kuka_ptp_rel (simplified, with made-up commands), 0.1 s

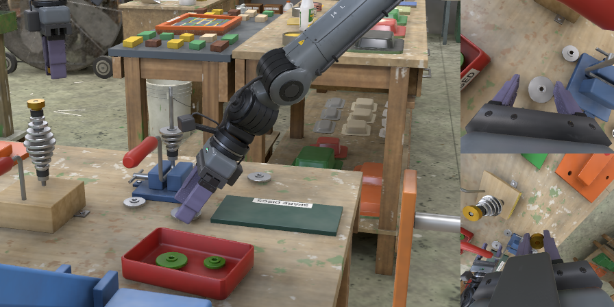R joints 102 62 -125 127 -67 -9 -161, 345 -303 232, 0 0 -100, -73 -68 0, 27. L joints 62 21 -118 81 -14 -10 -111, 446 -17 26, 19 -54 -82, -94 -34 0, 70. Torso joints 628. Base. Camera 1508 345 513, -91 -24 -33, -25 97 0

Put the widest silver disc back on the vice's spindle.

R: PTP_REL {A1 -0.09, A2 -0.09, A3 0.00, A4 0.09, A5 0.07, A6 -0.05, A7 0.16}
R: GRIP(0.0)
L: PTP_REL {A1 0.24, A2 -0.17, A3 0.11, A4 -0.12, A5 -0.99, A6 0.21, A7 0.53}
